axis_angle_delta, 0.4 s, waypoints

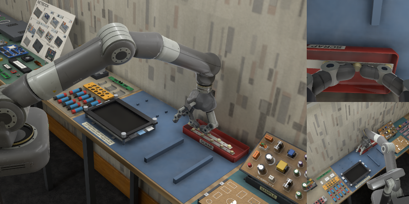R 746 88 52, 0 0 -100, -47 88 0, 6, tips 0 -17 158, 30 105 171, 0 13 160, -30 113 167. Base. Camera 222 -1080 899, 23 83 -50, 97 -25 3

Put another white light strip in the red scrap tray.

position: 0.1 0.0 -1.1; rotation: -0.03 0.10 0.99 0.3; gripper: 0.0; thumb: 0.0 0.3 -0.2; index: 0.0 0.0 0.0; middle: 0.0 -0.4 -0.2; ring: 0.0 0.0 0.0
base: 0.0 0.0 0.0
